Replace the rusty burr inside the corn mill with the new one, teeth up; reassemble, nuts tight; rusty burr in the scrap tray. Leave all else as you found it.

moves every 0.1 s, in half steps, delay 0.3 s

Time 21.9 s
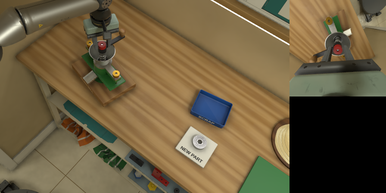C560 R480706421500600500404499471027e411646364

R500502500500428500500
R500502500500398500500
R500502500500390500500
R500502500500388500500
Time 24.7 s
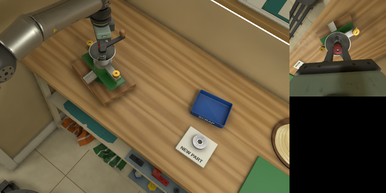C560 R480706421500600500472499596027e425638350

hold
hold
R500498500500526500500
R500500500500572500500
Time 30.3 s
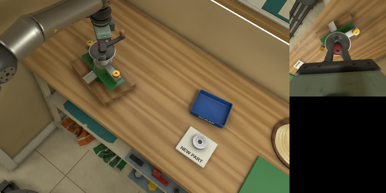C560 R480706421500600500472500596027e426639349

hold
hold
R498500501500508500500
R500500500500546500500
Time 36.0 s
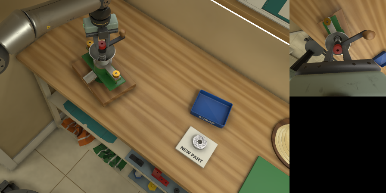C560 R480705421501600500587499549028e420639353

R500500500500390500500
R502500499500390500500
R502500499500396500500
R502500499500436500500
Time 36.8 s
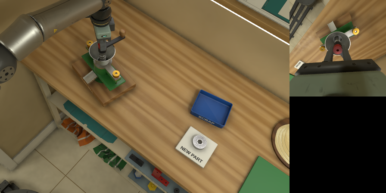C560 R480705421500600501472499596028e425638349

hold
hold
hold
R498500501498508501500
R498500501498548501500
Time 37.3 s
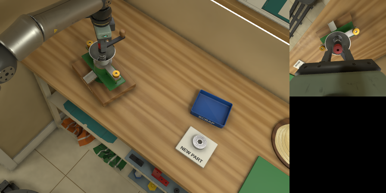C560 R481705421500600501472499596038e425638349

R498502501500590500500
R499500498500608500500
R500498500500610500500e481500514
R500500500500610500500
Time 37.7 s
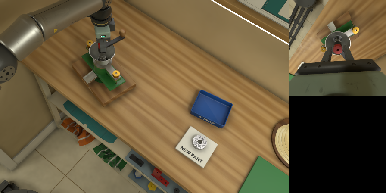C560 R480706421500600500507500600038e424639350

R500500500500610500500
R502500499500612500500
R500500500500610500500
R498500501500610500500
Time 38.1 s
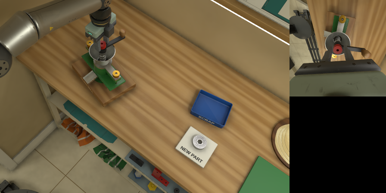C560 R480705421500600500572500569038e421639353

R500500500500610500500
R500500500498610501500
R500500500500610500500e484512517
R500502500500612500500
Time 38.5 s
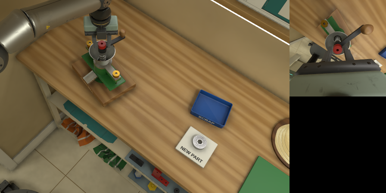C560 R480705421500600500600500492038e418639355

R498500501500612500500
R500500500500610500500
R500500500500610500500
R502500499500612500500
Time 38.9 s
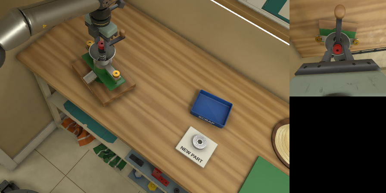C560 R480705421500600500560500420038e415642358

R500500500500612500500
R500500500500610500500
R500500500500610500500
R500502500500610500500e487512514
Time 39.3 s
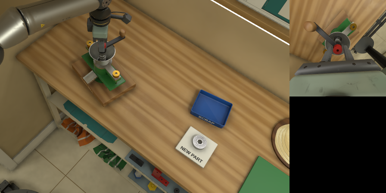C560 R480705421500600500469500405038e413643360

R500502500500610500500
R500500500500612500500
R500500500500612500500
R500500500500610500500
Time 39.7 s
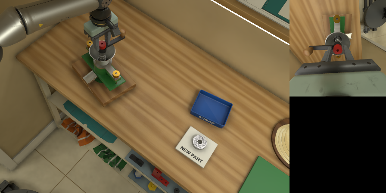C560 R480705421500600500413500450038e411646363

R500500500500602500462
R500500500500564500500
R500500500500522500500
hold
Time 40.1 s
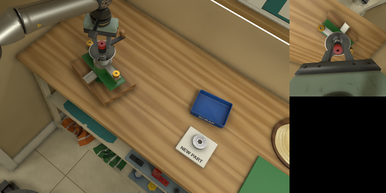C560 R480705421500600500408500540036e410647365

hold
hold
R502500499500452500500e500500500
R502500499500406500500
R502500499500392500500
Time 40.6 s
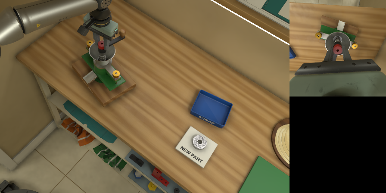C560 R480705421500600500413499548028e409648365

R500500500500390500500
R500500500500388500500
R500500500500388500500
R500498500500390500500
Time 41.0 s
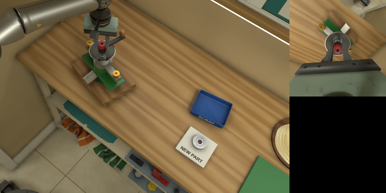C560 R480705421500600500403500474028e411646363

R500498500500388500500e506494492
R500498500500388500500
R500498500500390500500
R500498500500390500500
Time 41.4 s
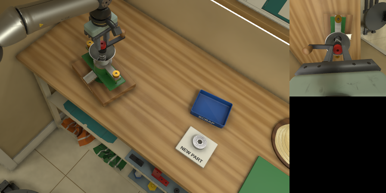C560 R480705421500600500456500410028e413644361

R499498498500390500500
R499498498500388500500
R499498498500388500500
R499498498501390502500e510494491
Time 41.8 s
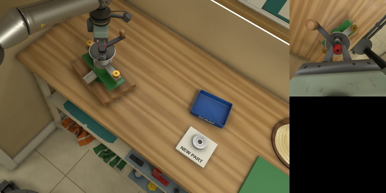C560 R480705421500600500537500407028e415642358

R499498498501390502500
R499498498500388500500
R499498498500390500500
R501496498498390501500
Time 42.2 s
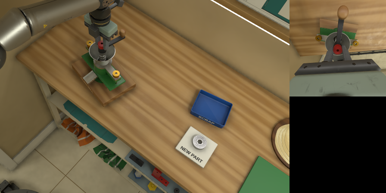C560 R480705421500600500594500467028e417640356

R501496498498388501500
R501496498500390500500
R501496498500390500500
R501496498500388500500e510500493
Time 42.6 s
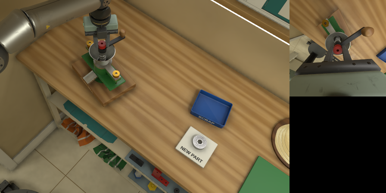C560 R480705421500600500592500539028e420639353

R501496498500388500500
R502496499500390500500
R502498499500398500500
R500502500500436500500
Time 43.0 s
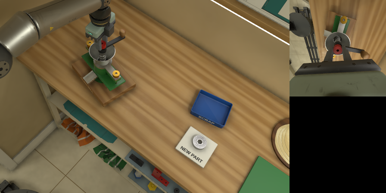C560 R480705421500600500531500595028e423638351

R500502500500478500500
hold
R500500500
R500498500
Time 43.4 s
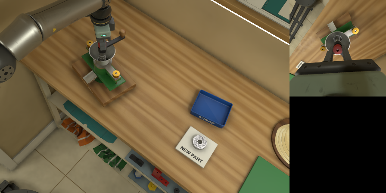C560 R480704421500600501473499596028e425638349

R500482500
R502468499
R510468493500510500500
R521482488500524500500
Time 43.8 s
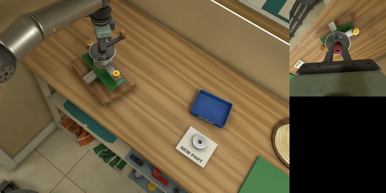C560 R480703421500600500472500596028e425638349

R541512476500546500500
R559538467500564500500
R572552459500578500500
R577556456500584500500
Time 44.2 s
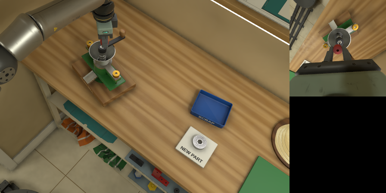C560 R487701417500600500498500600028e427639349

R577558456500584500500
R577562456500582500500
R570570460500576500500
R561578466500568500500
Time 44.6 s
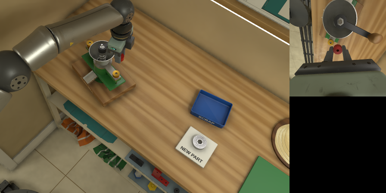C560 R502712409500600500551500586028e435646348

R548588472499554498500
R538596479499540498500
R523600487500526500500
R513602494500514500500e511552511
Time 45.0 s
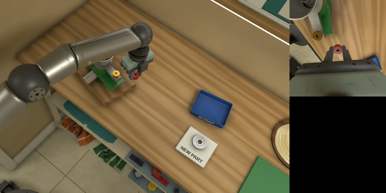C560 R515729401500600500587500550028e443658347

R503590497e506542513
R500574500
R500552500
R500536500
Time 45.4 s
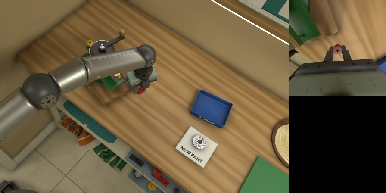C560 R518753399500600500593500538028e446669349

R500516500
R500504500500500500518
hold
hold
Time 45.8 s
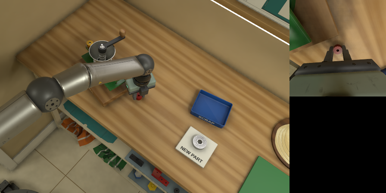C560 R519759399500600500592500538028e447674349

R500500500
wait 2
R500474500
R500444500
R498416501
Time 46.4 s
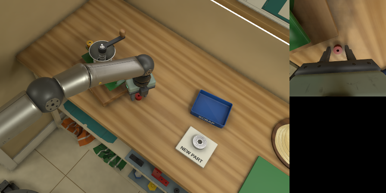C560 R519759399500600500593500538046e447674349

R498402501
R498396501500502500500
R495396504500506500500
R484398509500516500500
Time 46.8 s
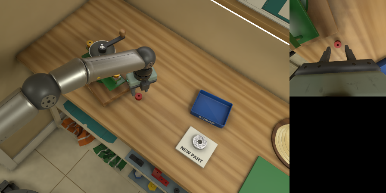C560 R518743399500600500592500538046e446665348

R469402517500528500500
R455412525500542500500
R443422533500556500503
R430436540499566502500
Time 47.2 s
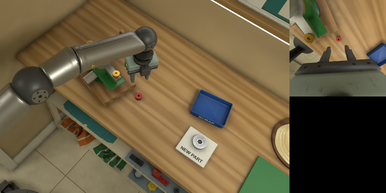C560 R515720401501600500596499526046e442655347

R422446547501572502500
R418456548500576500500e437466526
R417458546500578500500e437474528
R425464544500574500500e448480521
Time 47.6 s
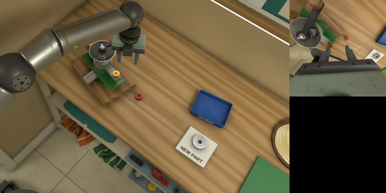C560 R498704411500600500596500471049e431646351

R436472537500564500500e459484518
R455492525501542502500
R477510515501522502500
R491514507500510500500
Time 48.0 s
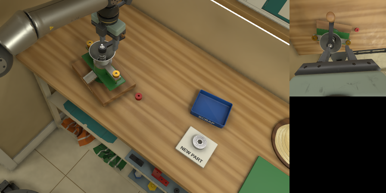C560 R484697419501600500572499430049e419641355

hold
hold
hold
hold
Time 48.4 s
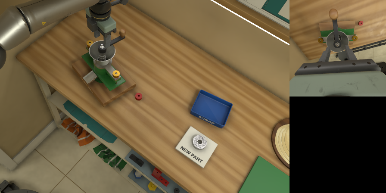C560 R480699421501600500564500423049e416640357

hold
R500518500497498505500
R500538500494498508500
R501548502495498505500
R498546501497498503500
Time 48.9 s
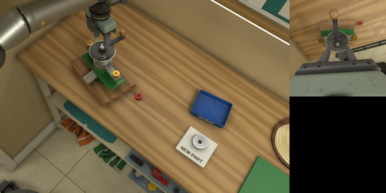C560 R480699421500600500564500424049e417641357

R499536498
R502526499
R500512500
hold
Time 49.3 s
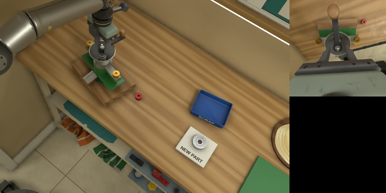C560 R480709421496600496566500424049e419646359

hold
R500500500500500500460
R500500500500500500460
R500500500500500500460
